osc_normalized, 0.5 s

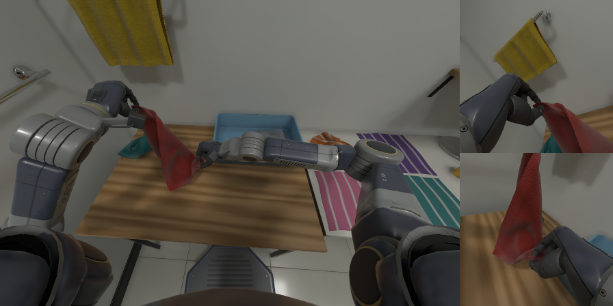R 427 109 139, -15 45 -88, 80 58 15, 0, tips 14 37 124, 17 55 124, 7 45 63, -10 43 56, -22 42 51. L 481 271 351, 62 4 -79, -77 -14 -62, 0, tips 17 -39 123, 16 -56 124, 7 -45 63, -11 -43 56, -22 -42 51. Base. Head 0 52. Camera 108 1 616, 61 0 -79, 0 -100 0

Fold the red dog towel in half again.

[0.066, 0.161, -0.092, 0.130, 0.145, -0.057, 1.00, 0.000, 0.000, 0.000, 0.000, 0.000, 0.000, 0.000, 0.000, 0.000, 0.000, 0.000, 0.000, 0.000, 0.000, 0.000, 0.008, 0.052, 0.331, 0.092, -0.208, -0.138, 1.00, 0.000, 0.000, 0.000, 0.000, 0.000, 0.000, 0.000, 0.000, 0.000, 0.000, 0.000, 0.000, 0.000, 0.000, 0.000, 0.000, 0.000, 0.000, 0.000, 0.000]
